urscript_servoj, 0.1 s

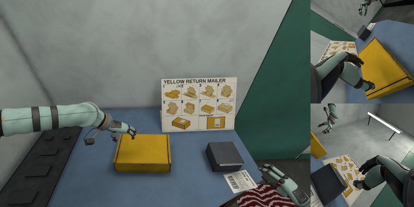R joints -20 24 23 100 148 -60 -92, 360 -391 927, 81 32 -50, 38 36 85, 28, tips 12 19 104, 18 59 105, 3 60 106. L joints 76 60 -87 98 112 -37 -28, 498 132 952, 14 0 -99, -22 98 -3, 59, tips 13 -4 105, 17 -75 105, 3 -76 106. Torso joints 309. Base. Head 0 35. Camera 113 -1 1450, 78 0 -63, 0 -100 0
servoj([-0.3505, 0.4222, 0.4081, 1.7496, 2.5867, -1.0497, -1.6143]) # right
rq_move(166) # right
set_thumb([0.012, 0.019, 0.104]) # right
set_index([0.018, 0.059, 0.105]) # right
set_middle([0.003, 0.060, 0.106]) # right
servoj([1.3321, 1.0532, -1.5113, 1.7100, 1.9599, -0.6434, -0.4839]) # left
rq_move(68) # left
set_thumb([0.013, -0.004, 0.105]) # left
set_index([0.017, -0.075, 0.105]) # left
set_middle([0.003, -0.076, 0.106]) # left
set_torso([0.309])
set_base([0.000, 0.000, 0.0000])
set_head([0.0016, 0.6121])

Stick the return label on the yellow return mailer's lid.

servoj([-0.3201, 0.2464, 0.5315, 1.6264, 2.6473, -1.2333, -1.6330]) # right
rq_move(167) # right
set_thumb([0.012, 0.019, 0.105]) # right
set_index([0.018, 0.060, 0.105]) # right
servoj([1.3040, 1.0435, -1.4520, 1.6461, 2.1145, -0.7643, -0.6731]) # left
rq_move(67) # left
set_base([0.000, 0.000, 0.0006])
